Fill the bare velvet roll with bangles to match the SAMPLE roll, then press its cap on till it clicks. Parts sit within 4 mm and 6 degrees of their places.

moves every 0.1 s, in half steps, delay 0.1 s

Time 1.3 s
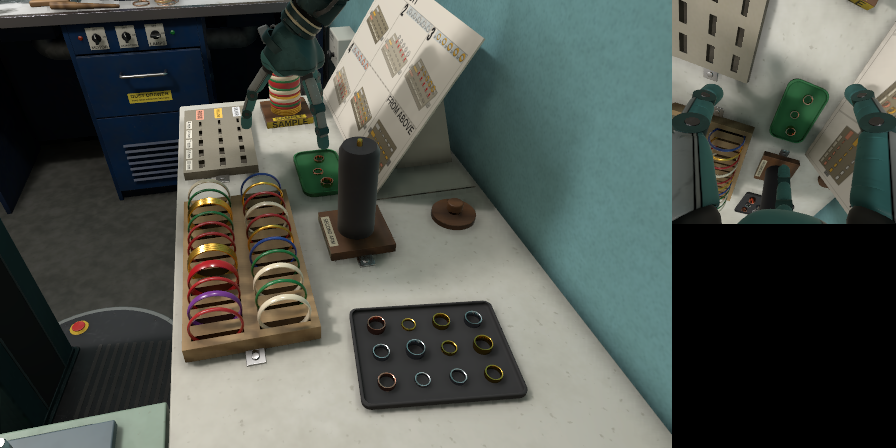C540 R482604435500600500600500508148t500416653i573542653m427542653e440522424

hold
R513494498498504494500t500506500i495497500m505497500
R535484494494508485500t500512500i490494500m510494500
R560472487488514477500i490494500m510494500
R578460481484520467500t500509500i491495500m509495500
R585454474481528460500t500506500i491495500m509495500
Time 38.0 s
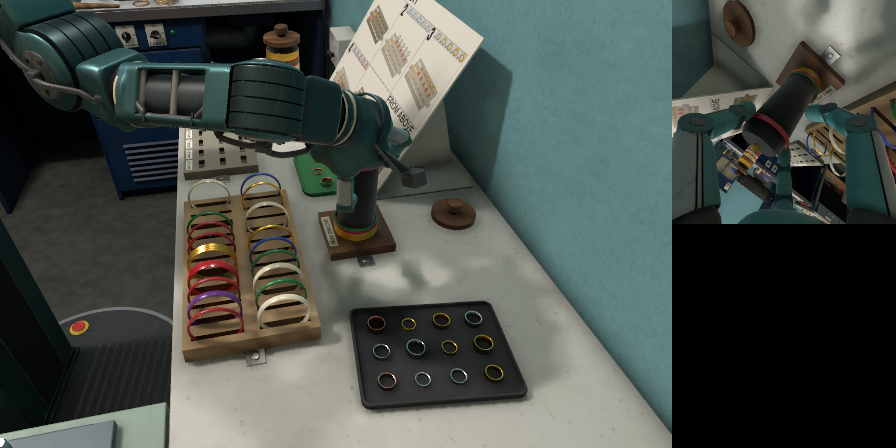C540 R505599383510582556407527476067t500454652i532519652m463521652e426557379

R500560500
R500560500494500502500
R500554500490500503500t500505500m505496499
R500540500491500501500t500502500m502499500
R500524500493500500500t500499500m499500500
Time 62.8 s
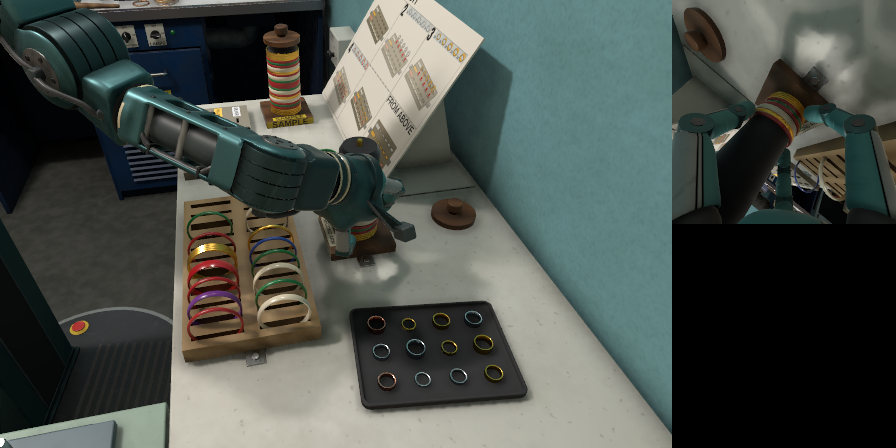C540 R506612383512582556407529478072t500452653i532518651m458524653e425557378

R495430486498498501500i508505501m501500500
R496426488487496502500t500501500i508504501
R497424490472492503500
R497420495461488503500
R494420499455486503500
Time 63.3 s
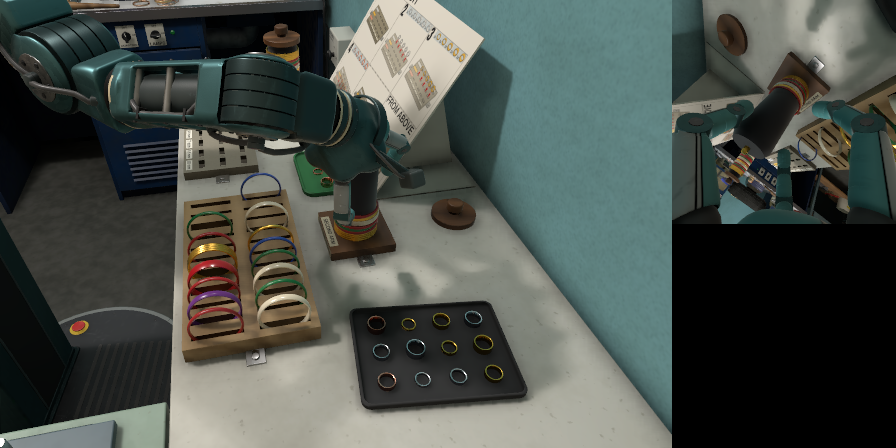C540 R505593379509590544408524470080t500452653i541523652m458524653e426557380

R485424506453486504500
R473434514452486505500
R458462520452484505500
R447494526452484505500
R447522523452486505500
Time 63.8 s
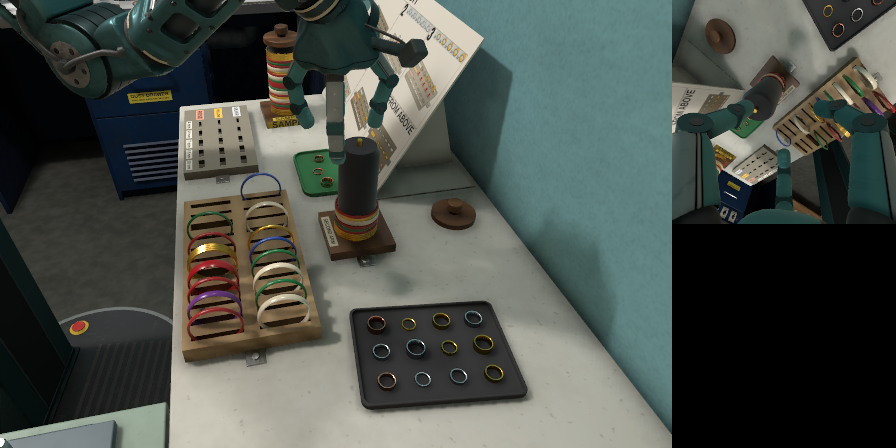C540 R497577380504600501412504452080t500452653i541524652m458524653e428560391

R453540516452486505500
R458550513452486505500
R461552511450486506500
R464554511450486506500
R468556510452486505500
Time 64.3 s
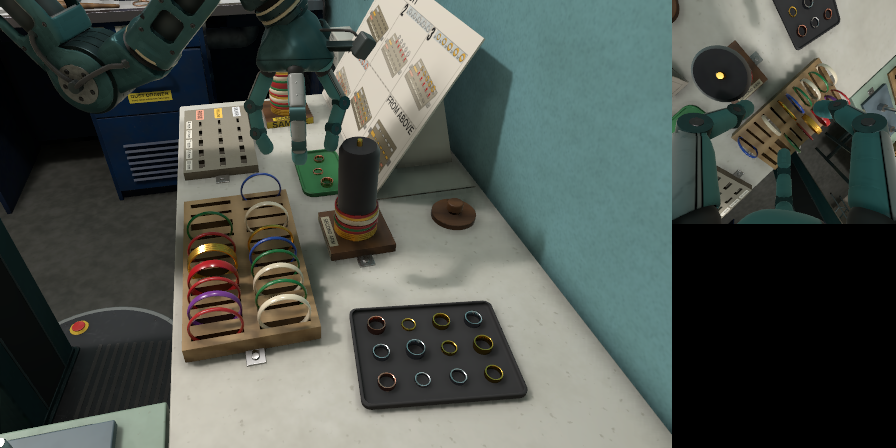C540 R485588383503590457420477445080t500452653i541524652m458524653e415573406

R468560510452486505500
R470562509453484504500
R473562507458486503500
R476564505462488502500
R481558504474492501500
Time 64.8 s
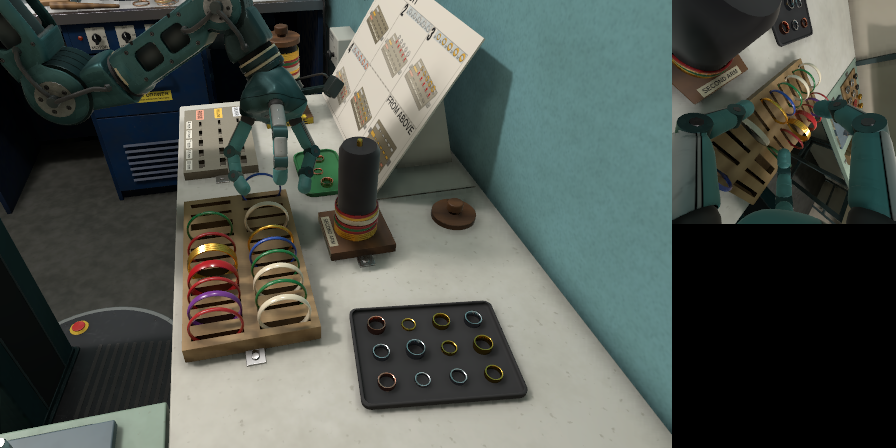C540 R477604384508565424428451451080t500452653i541524652m458524653e397581413

R488550504486496500500
R493536500493498500500
R494524499
hold
hold
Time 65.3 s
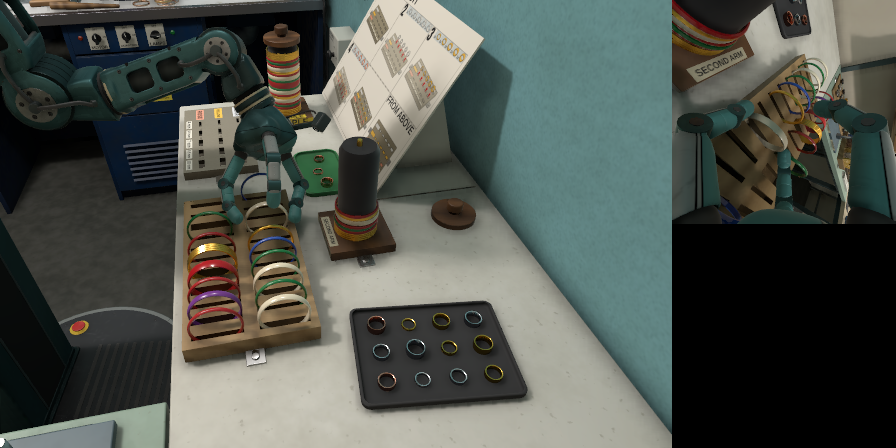C540 R475614385510556418430446454080t500452653i541524652m458524653e392583413

hold
Rt500506500i495497501m505497500
Rt500511500i491495501m510494500
Rt500502500i498499500m502499500
R500500500t500503499i496498499m506497499
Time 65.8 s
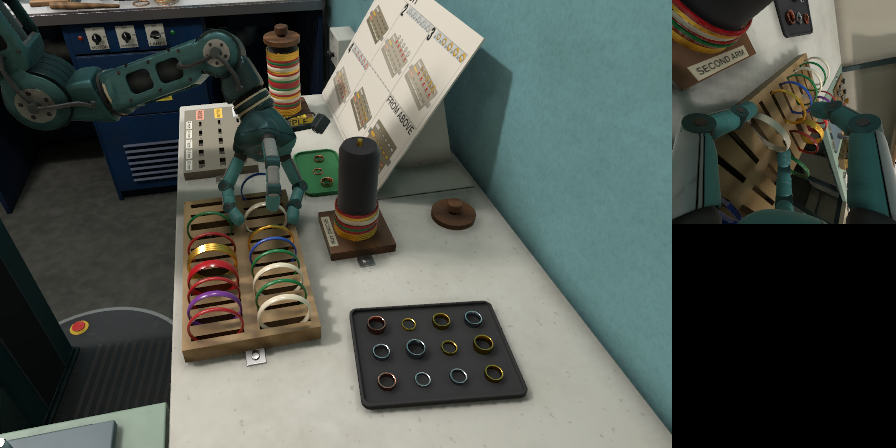C540 R474614385510557418430446454071t500456653i535520653m460523653e392583413

Rt500505498i495497498m509495497
Rm509495498
R500490500t500509499i494496499m510494498
R500468500
R502450499509502499500
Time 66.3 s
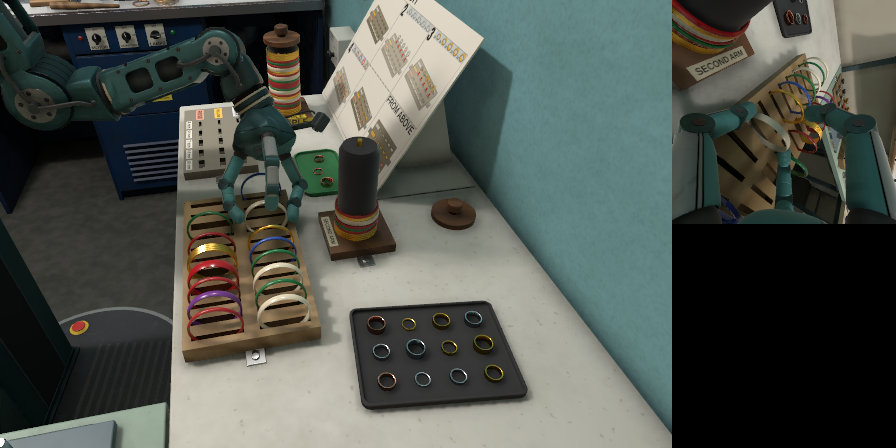C540 R474611385510557418430446454065t500456652i530517651m462522652e392583413

R503442493525506497500
R505440489538512498500
R507442485546514499500
R512444486550516498500
R515444487552516497500
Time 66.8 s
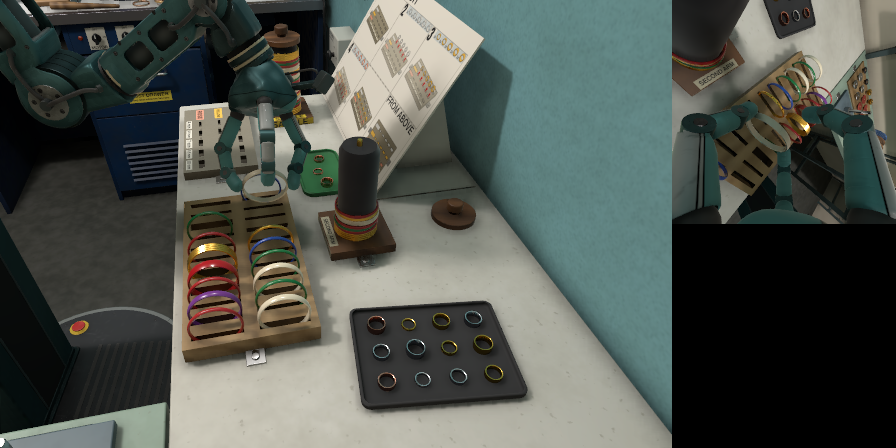C540 R476596383505581442423466446064t500456653i529516651m461522652e404579409

R519448489549516497500
R523452488549516497500
R530458491549514497500
R536464492552514497500
R543474494552514497500
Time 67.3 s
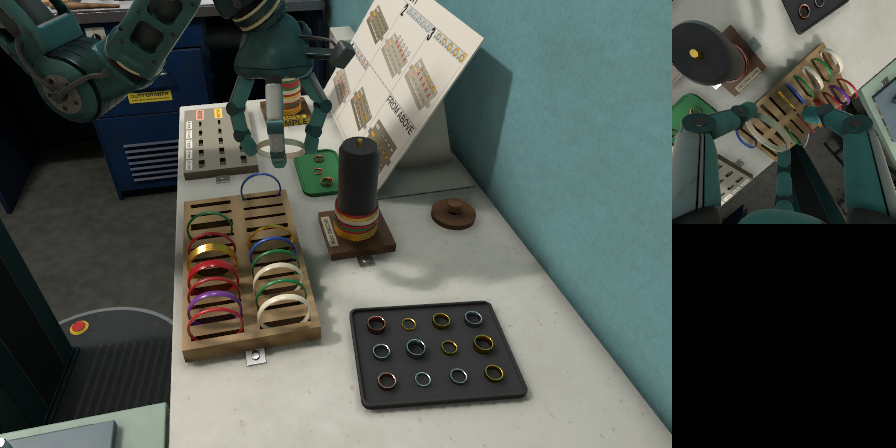C540 R483585381502599485415494447064t500456653i529516651m461522652e418569395

R548484495549516497500
R552492497551516496500
R556500499551514496500
R556510499550514494500
R556518502550516494500
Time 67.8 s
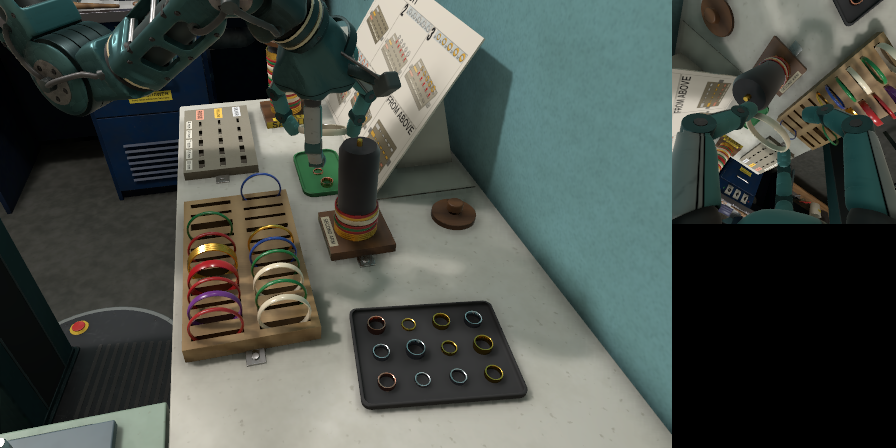C540 R497583382506595532409518463064t500456653i529516651m461522652e425561383

R547522501545514495500
R536522502537512496500
R521516502525508497500
R507508503510504497500
R501502502
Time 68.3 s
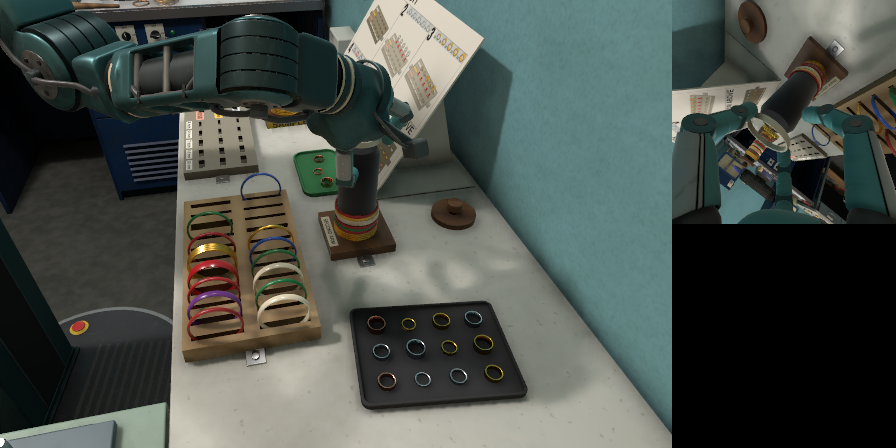C540 R506587383512581557407529478064t500456653i529516651m461522652e426557378

hold
hold
hold
R500516500
R500530500499502498500
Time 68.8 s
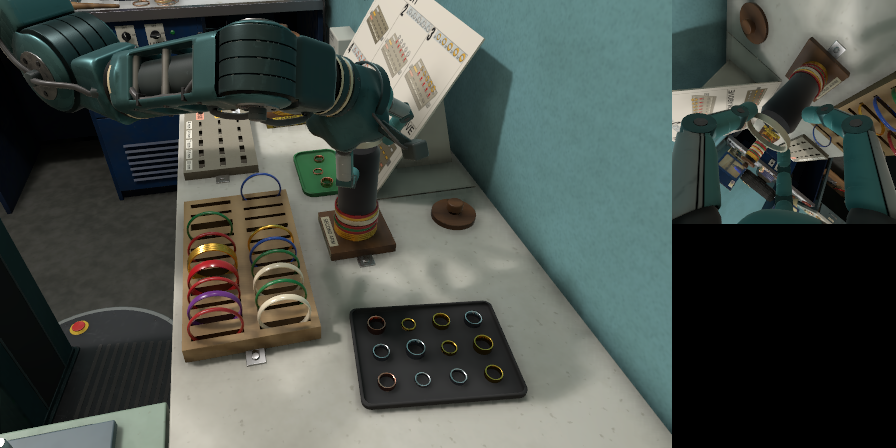C540 R506588383512582557407529478064t500456653i529516651m461522652e425558379

R500538500
R500542500
R500546500
R500550500
R500552500
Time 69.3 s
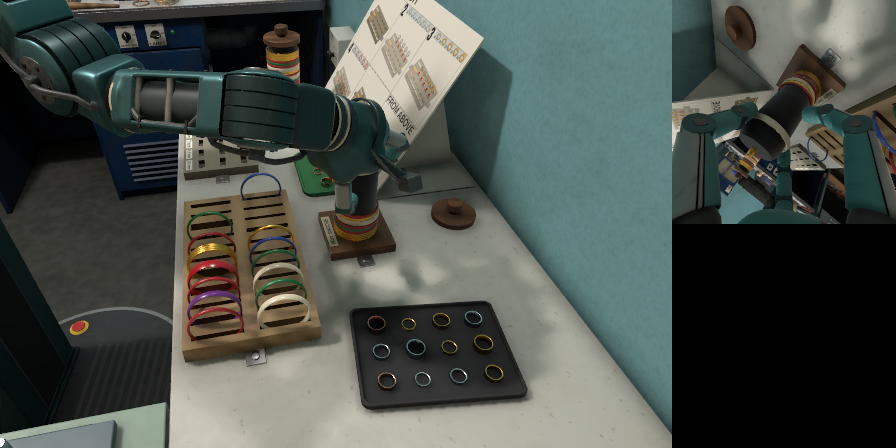C540 R506600383513582556407530479064t500456653i529516651m461522652e424559379

R500552500
R500550500
R500548500t500506499m507496499
R500538500t500502500m502498500
R500526500t500499500m499500500
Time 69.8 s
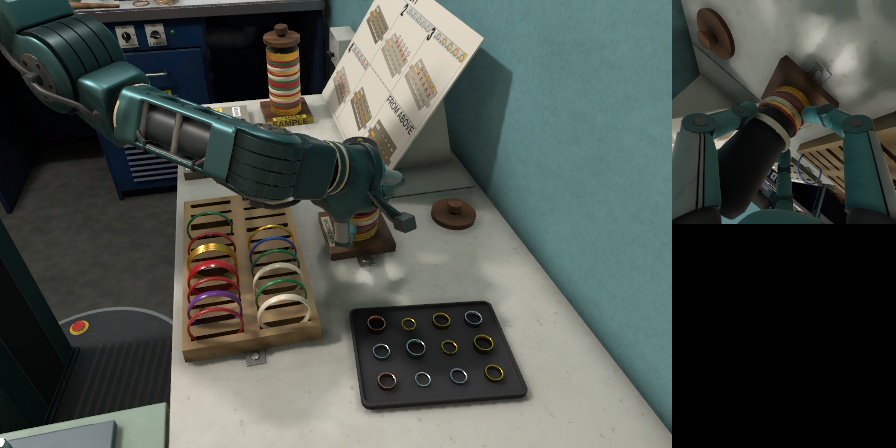C540 R506613383513581556407530479065t500456653i529516651m461523653e425558379

R500512500t500498500i501501500
Rt500498500i502501500m499501500
hold
Ri502501500
R499496498t500498500i503502500m498501500
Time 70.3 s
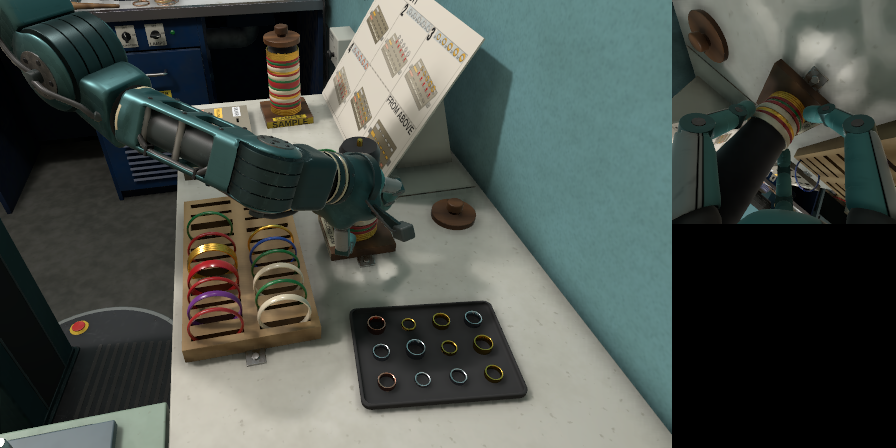C540 R506615383513582556407530479069t500453653i530517651m459523653e426557379

R500474493t500496500i509505501m497502500
R498448487t500497500i510506501
R496422483489498498500t500500499m499500500
R494404482476496497500t500501500
R491392487464494498500m501499500
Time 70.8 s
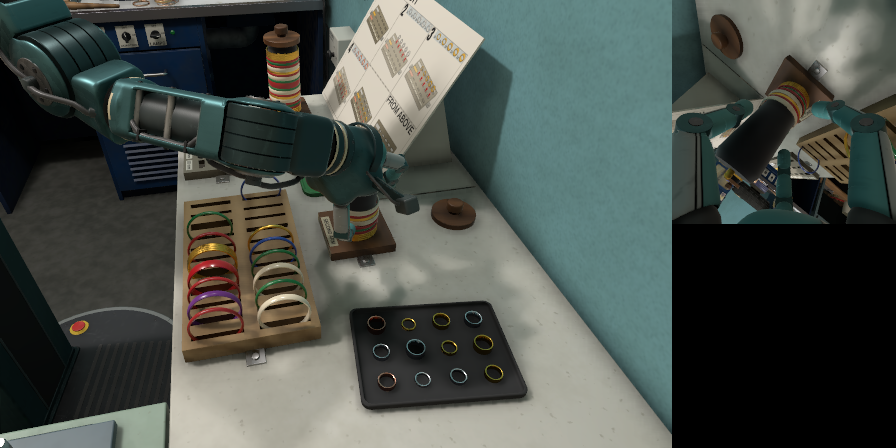C540 R505599379514586549408529475080t500451652i540523652m457525653e423560379

R485384493457494499500i501501500
R462402502454494498500
R432434512453492496500
R409476513453492496500
R397506507452492498500
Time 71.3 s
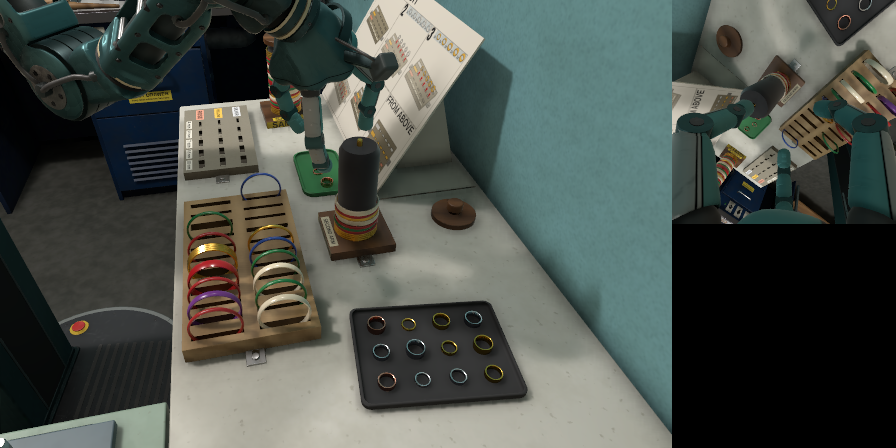C540 R491578379516598510410519460080t500451653i541524652m458524653e419566387

R395528501453492499500
R400540498453492499500
R404548497452494498500
R406556496450494499500
R414564497453492499500
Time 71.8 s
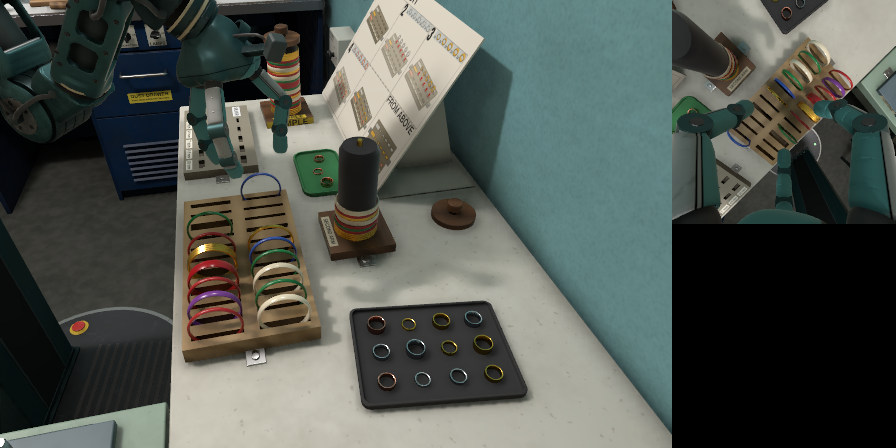C540 R465589377520592467413501450080t500451653i541524652m458524653e393582402

R424574500453492499500
R446580504452494498500
R469580508450494496500
R487570509455494495500
R497556510460494496500
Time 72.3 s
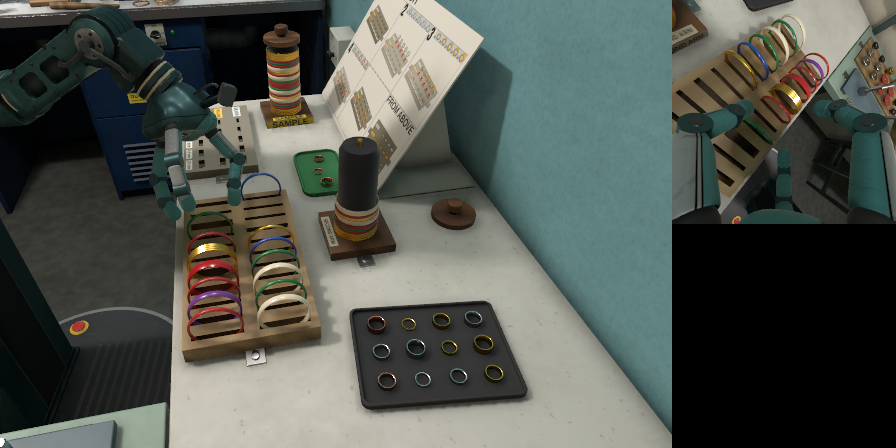C540 R452608377525569432416480450080t500451653i541524652m458524653e360585410

R501540509469494498500
R503526508482496498500
R501516504492498499500
hold
R500500500
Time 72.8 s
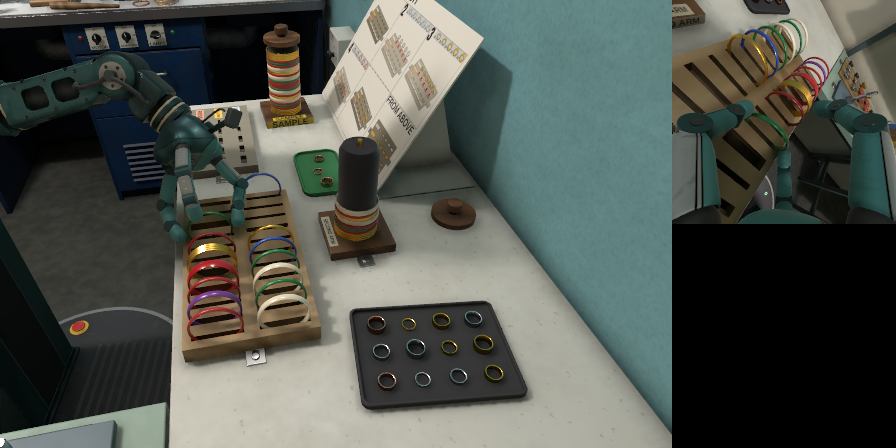C540 R452614378528556422417473451080t500451653i541524652m458524653e356585408

hold
hold
Rt500501500i499500501m501499500
R500500500t500507500i494497501m506497500
Rt500512500i490494501m510494500
Rt500504499i495497499m505497499
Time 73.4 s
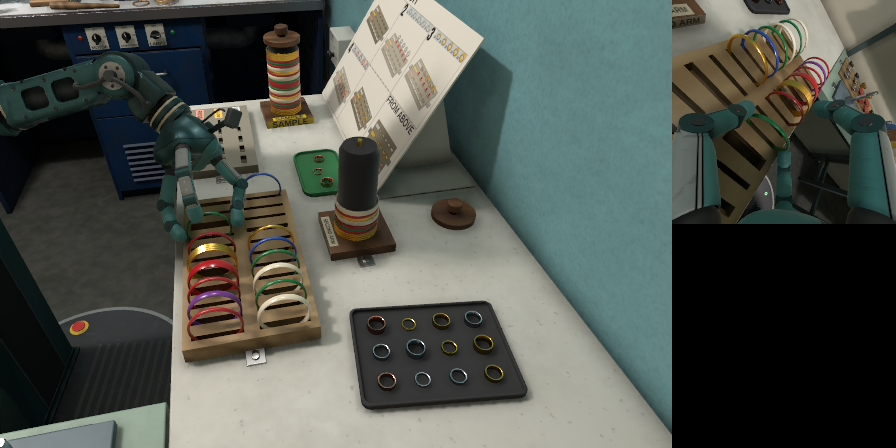C540 R452614378528557423417474451072t500455653i537521653m460523653e356585408

Rt500505498i494497498m509495498
R500486500
R500464500t500510499i494497499m511494498
R502442496511502502500t500510499
R507428493530506504500
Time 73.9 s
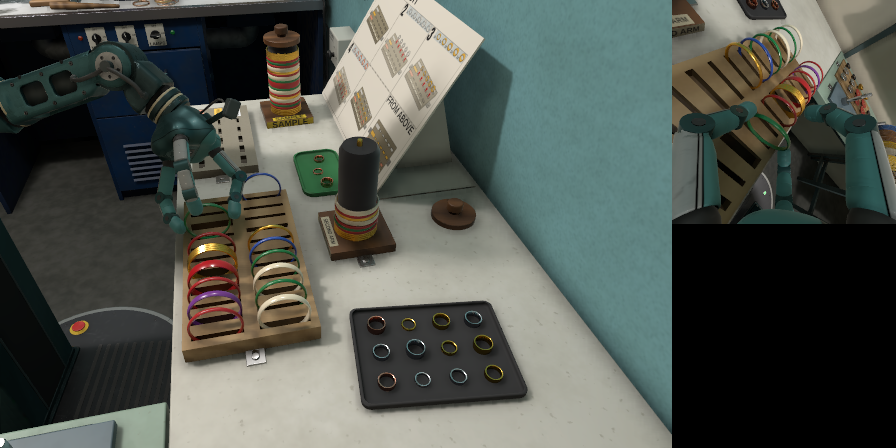C540 R453607378527559424417475450065t500456653i529517651m461522652e358585409

R516422491542506504500
R527424493547506504500
R540434494548508505500
R554444496549508507500
R565456498551506506500
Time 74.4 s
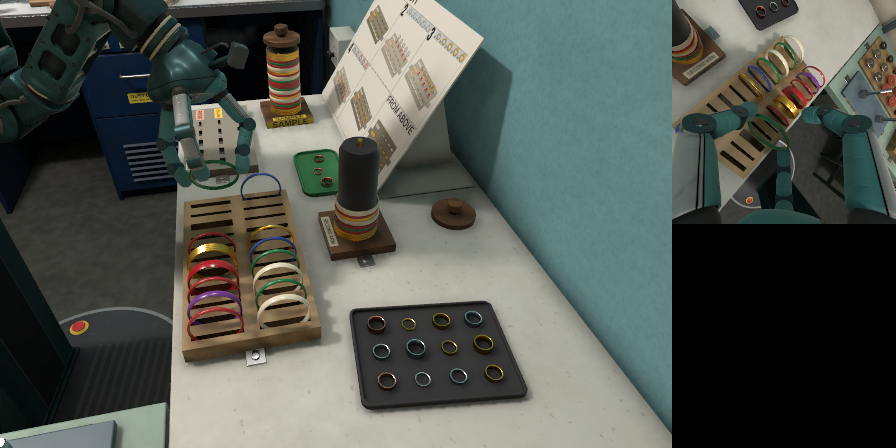C540 R461589378521587454415493449064t500456653i528516651m461522653e387584406

R570466499550508504500
R573474499550508504500
R576480503550506504500
R577486504550506504500
R577492504550508504500
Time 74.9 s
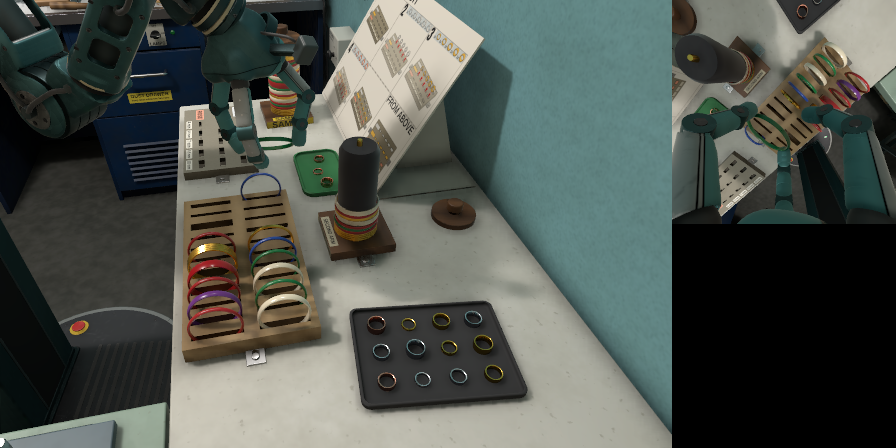C540 R481583379514599498411512455064t500456653i528516651m461522653e412573392

R578498506548508502500
R579504508550508501500
R573512507550508501500
R566518507548508502500
R551522506543508501500
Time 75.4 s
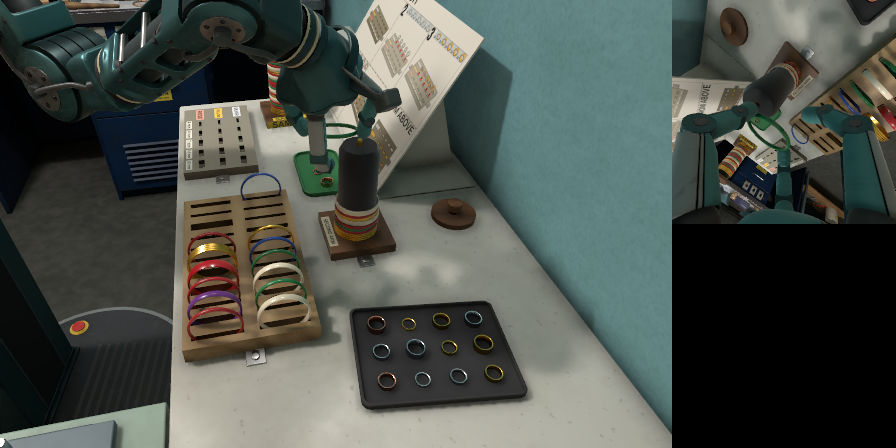C540 R501584382511590542408525471064t500456653i528516651m461522653e423561382

R535522504536506502500
R518516502522504499500
R506508501509502499500
hold
hold
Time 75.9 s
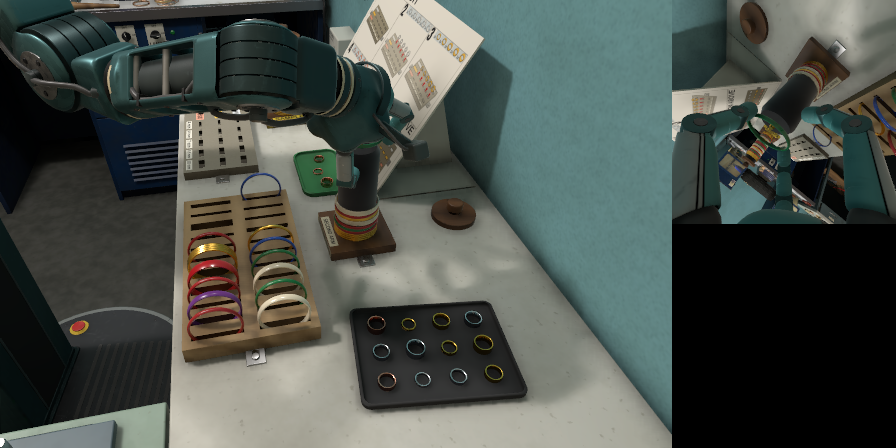C540 R505587383512581557407529478064t500456653i528516651m461522653e426557378

hold
hold
hold
R501502502
hold
hold
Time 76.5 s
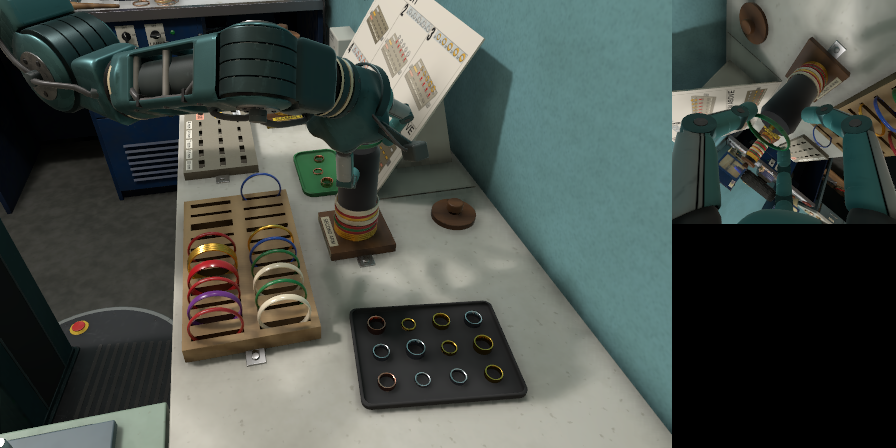C540 R506587384512581557407529478064t500456653i528516651m461522653e426557379

hold
R502514499499500498500
R500528497496502498500
R499536498
R500538500
R501542502
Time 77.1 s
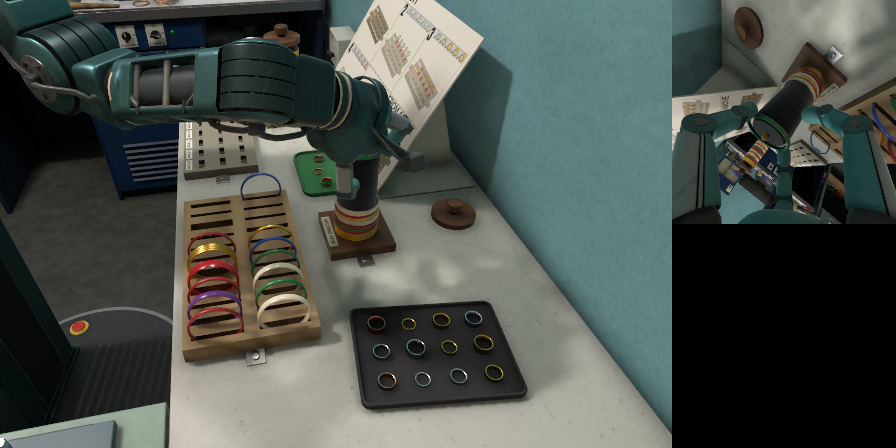C540 R506594383513582555407530478064t500456653i528516651m461522653e424559379

R500544500
R500546500
R500548500
R500548500
R500544500t500506499m509496499
